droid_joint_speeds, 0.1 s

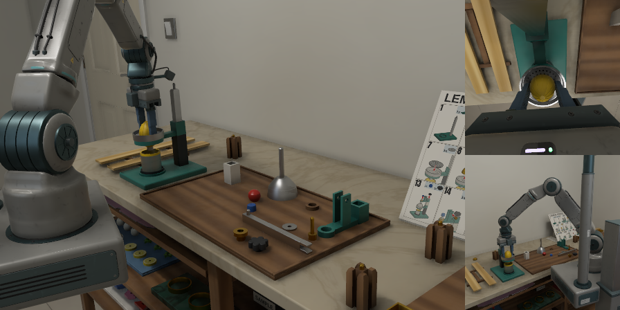R joints -53 32 7 98 -5 49 46, 345 444 146, 1 1 -100, 28 -96 0, 48. Torso joints 575. Camera 77 -929 486, 34 89 -30, 93 -37 -6

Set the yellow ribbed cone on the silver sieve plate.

[0.00, 0.00, 0.00, 0.00, 0.00, 0.00, 0.00, 0.43, 0.000]
